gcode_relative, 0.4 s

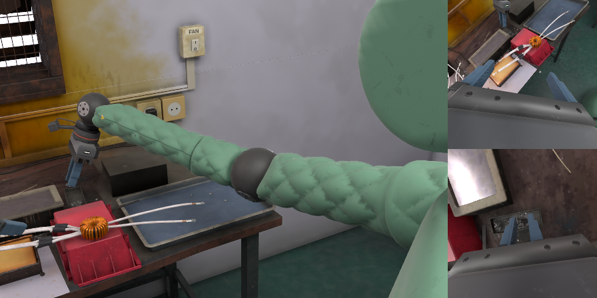R 1113 -283 784, 19 37 -91, 89 -46 -1, 23. L 797 72 991, 39 -68 -62, -91 -17 -38, 110. Camera 39 392 1441, 56 -70 -43, -79 -62 -2

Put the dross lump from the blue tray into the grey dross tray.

T1 G91 G1 X2.7 Y1.5 Z-2.2 A0.0 B0.0 C0.0 S22.0
T2 G91 G1 X-0.1 Y0.6 Z0.0
